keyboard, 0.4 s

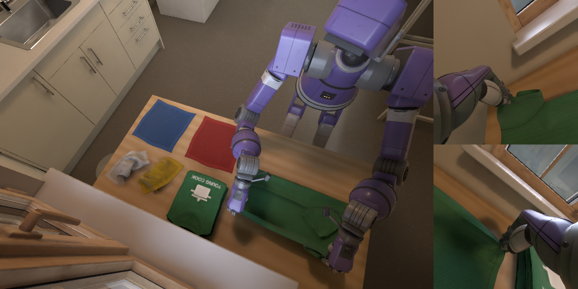R 13 937 160, -5 99 -12, -39 -13 -91, 0, tips 14 40 125, 22 51 126, 5 51 126, -13 47 122. L 304 881 -21, -4 99 -12, 30 13 94, 0, tips 13 -41 125, 23 -51 126, 3 -51 125, -13 -47 122. Base. Camera 1816, -7 90 44, 100 8 0

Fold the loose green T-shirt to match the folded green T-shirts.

R> d2 r4 w5 k1 L> d6 r9 w13 k1
